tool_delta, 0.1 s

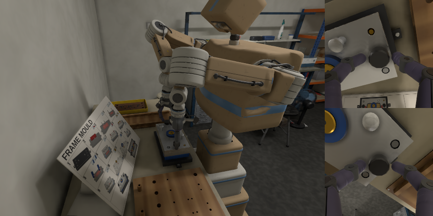R 25 503 796, 0 100 0, -78 0 63, 38, tips 0 -28 146, 0 27 146. L 63 504 616, 0 100 0, -7 0 -100, 39, tips 0 28 146, 0 -27 146. Base. Camera 605, 0 47 88, 100 0 0

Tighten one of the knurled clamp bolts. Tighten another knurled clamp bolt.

R500500501500500440499t500503500i500498500 L500500500500500440499t500497500i500502500 B500500500
